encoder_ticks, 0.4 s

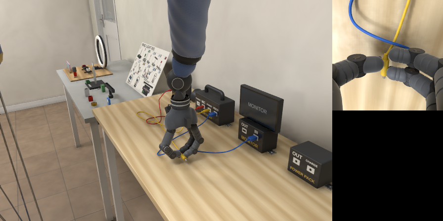R joints 54 89 -96 114 -51 -17 142, 396 -630 28, 0 0 -100, 84 -54 0, 5, tips 0 -17 159, 15 11 161, -15 9 160. Torso joints 884. Base. Camera -352 -1015 558, 79 46 -40, 48 -87 -5
2664,3057,951,3344,1471,1854,3665,5,0,-17,159,15,11,161,-15,9,160,884,0,0,2048

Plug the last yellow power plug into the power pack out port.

2667,3083,962,3353,1459,1868,3653,0,0,-10,156,15,4,158,-15,3,158,884,0,0,2048
